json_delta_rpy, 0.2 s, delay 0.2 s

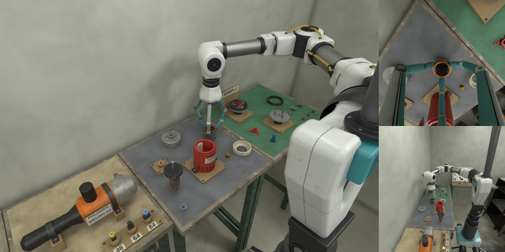R 512 -87 58, 0 0 -100, -97 -26 0, 47, tips 0 -30 200, 27 15 200, -26 15 200. Camera -57 424 662, 64 -46 -61, -60 -80 -2

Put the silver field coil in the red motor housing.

{"arm": {"grip": 0.17, "thumb": {"thumb_x": 0.0, "thumb_y": 3.0, "thumb_z": -0.2}, "index": {"index_x": -3.6, "index_y": -2.5, "index_z": -1.0}, "middle": {"middle_x": 4.2, "middle_y": -2.3, "middle_z": -1.1}}}
